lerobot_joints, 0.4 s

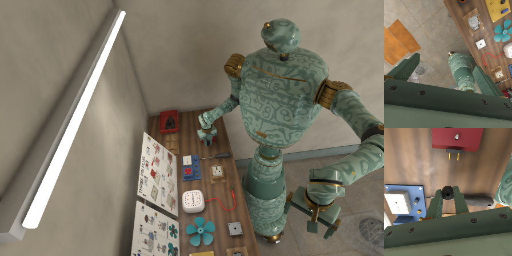R joints -24 9 10 123 54 -123 -22, 211 -320 934, 0 -1 -100, -88 48 0, 22. L joints 105 42 -95 62 139 -122 62, 548 364 1314, 0 0 -100, 0 -100 0, 110. Torso joints 536. Base. Camera 969 378 2037, -50 -54 -68, -66 74 -11
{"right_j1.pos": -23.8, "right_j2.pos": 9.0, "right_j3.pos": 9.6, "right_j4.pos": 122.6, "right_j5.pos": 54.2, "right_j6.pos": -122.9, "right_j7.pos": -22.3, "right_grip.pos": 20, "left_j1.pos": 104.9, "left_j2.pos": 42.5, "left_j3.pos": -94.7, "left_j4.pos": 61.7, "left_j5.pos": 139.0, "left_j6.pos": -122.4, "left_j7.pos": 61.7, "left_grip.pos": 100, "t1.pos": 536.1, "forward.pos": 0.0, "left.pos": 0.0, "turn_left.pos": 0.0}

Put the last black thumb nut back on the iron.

{"right_j1.pos": -28.3, "right_j2.pos": 13.6, "right_j3.pos": 14.4, "right_j4.pos": 132.1, "right_j5.pos": 67.7, "right_j6.pos": -133.1, "right_j7.pos": -30.0, "right_grip.pos": 0, "left_j1.pos": 104.9, "left_j2.pos": 42.5, "left_j3.pos": -94.8, "left_j4.pos": 61.9, "left_j5.pos": 139.1, "left_j6.pos": -122.4, "left_j7.pos": 61.8, "left_grip.pos": 100, "t1.pos": 536.0, "forward.pos": 0.0, "left.pos": 0.1, "turn_left.pos": 0.0}
